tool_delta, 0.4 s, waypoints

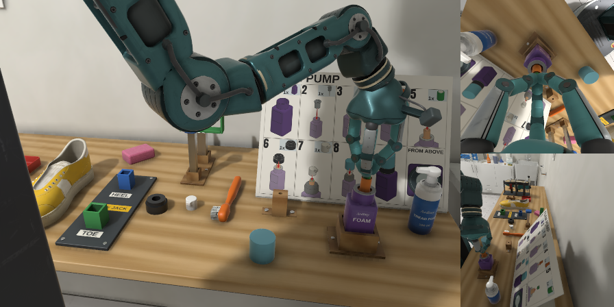R 241 314 592, 1 100 0, -100 1 -5, 0, tips 0 -7 153, 6 3 153, -6 3 153. Base. Camera 482, 0 44 90, 100 1 0

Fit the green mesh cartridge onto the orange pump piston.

R499501510499500494503t500512494i484490490m517490489 B500500500
